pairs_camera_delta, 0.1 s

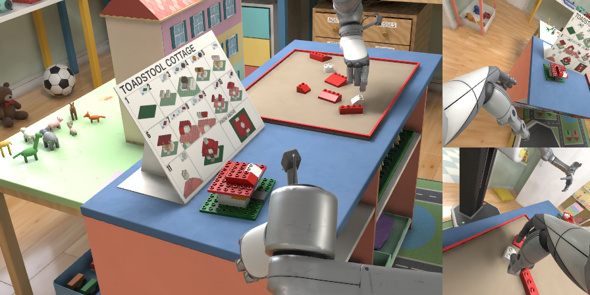R 401 -172 1643, 12 87 48, -6 48 -87, 16, tips 16 28 122, 18 73 124, 7 47 80, -11 44 71. L 105 144 855, 53 16 84, 81 -40 -43, 104, tips 9 10 133, 25 -112 135, 6 -113 135, -11 -113 131. Base. Camera 716, -7 -88 -48

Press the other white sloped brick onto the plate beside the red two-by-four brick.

R: position x=+1 y=+6 z=+4 grip=-1 thumb thumb_x=+0 thumb_y=+1 thumb_z=+0 index index_x=+0 index_y=-1 index_z=+0 middle middle_x=+0 middle_y=+0 middle_z=+0 ring ring_x=+0 ring_y=+0 ring_z=-1 | L: position x=+0 y=+0 z=+0 | base forward=+0 left=+0 turn_left=+0.0
